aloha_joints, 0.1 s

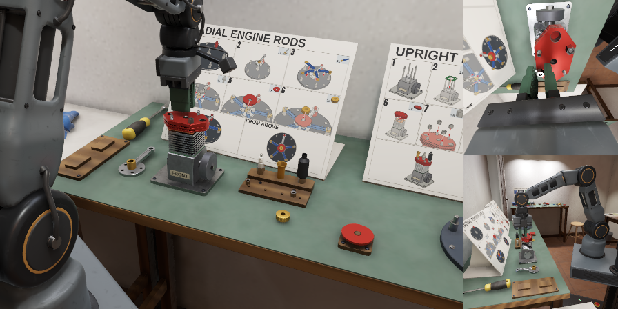R joints -29 16 98 0 65 -97, 450 213 162, 0 0 -100, -81 -59 0, 15. Torso joints 462. Base. Camera -5 -469 488, 57 66 -48, 76 -65 2
[-0.499, 0.283, 1.715, 0.002, 1.139, -1.700, 0.16, 0.462, 0.000, 0.000, 0.000]

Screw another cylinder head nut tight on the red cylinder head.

[-0.499, 0.284, 1.714, 0.004, 1.141, -2.194, 0.16, 0.462, 0.000, 0.000, 0.000]
